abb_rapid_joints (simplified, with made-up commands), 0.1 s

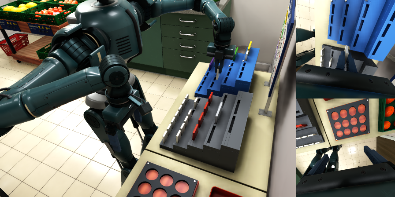R joints 137 89 -124 132 -80 100 -136, 299 -348 283, 0 0 -100, 0 -100 0, 110. L joints 84 51 -89 109 -94 87 -32, 434 209 185, -1 -1 -100, 100 0 -1, 7. Torso joints 474. Base. Camera 589 -691 756, -41 66 -63, 89 45 -10
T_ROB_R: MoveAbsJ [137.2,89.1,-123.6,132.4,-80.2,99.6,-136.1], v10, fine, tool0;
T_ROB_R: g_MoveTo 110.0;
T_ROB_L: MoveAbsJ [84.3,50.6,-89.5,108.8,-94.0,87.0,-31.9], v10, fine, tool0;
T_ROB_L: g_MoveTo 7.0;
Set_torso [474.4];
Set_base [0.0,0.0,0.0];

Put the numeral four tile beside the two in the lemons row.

T_ROB_R: MoveAbsJ [137.3,89.1,-123.6,132.3,-80.1,99.6,-136.1], v10, fine, tool0;
T_ROB_L: MoveAbsJ [87.0,53.2,-89.9,101.6,-92.0,87.5,-41.5], v400, fine, tool0;
T_ROB_L: g_MoveTo 0.0;
